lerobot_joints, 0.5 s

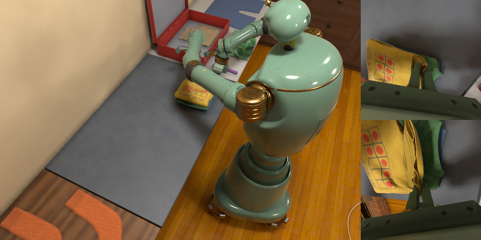R joints 80 33 -87 116 99 -86 86, 409 -41 850, 0 32 -95, 36 -89 -30, 9. L joints 88 -8 -90 51 119 -125 -58, 538 1 848, -9 28 -96, 31 -90 -29, 8. Torso joints 269. Base. Camera -143 905 1862, 40 -49 -78, -76 -65 1
{"right_j1.pos": 80.5, "right_j2.pos": 33.3, "right_j3.pos": -86.7, "right_j4.pos": 116.4, "right_j5.pos": 99.3, "right_j6.pos": -85.8, "right_j7.pos": 86.3, "right_grip.pos": 8, "left_j1.pos": 88.3, "left_j2.pos": -7.5, "left_j3.pos": -89.6, "left_j4.pos": 50.6, "left_j5.pos": 119.5, "left_j6.pos": -125.4, "left_j7.pos": -58.3, "left_grip.pos": 7, "t1.pos": 269.0, "forward.pos": 0.0, "left.pos": 0.0, "turn_left.pos": 0.0}

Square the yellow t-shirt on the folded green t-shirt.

{"right_j1.pos": 84.3, "right_j2.pos": 31.9, "right_j3.pos": -89.5, "right_j4.pos": 117.2, "right_j5.pos": 100.0, "right_j6.pos": -90.9, "right_j7.pos": 92.1, "right_grip.pos": 39, "left_j1.pos": 87.7, "left_j2.pos": -4.1, "left_j3.pos": -86.6, "left_j4.pos": 56.4, "left_j5.pos": 115.6, "left_j6.pos": -119.7, "left_j7.pos": -59.7, "left_grip.pos": 39, "t1.pos": 268.9, "forward.pos": 0.0, "left.pos": 0.0, "turn_left.pos": 0.0}
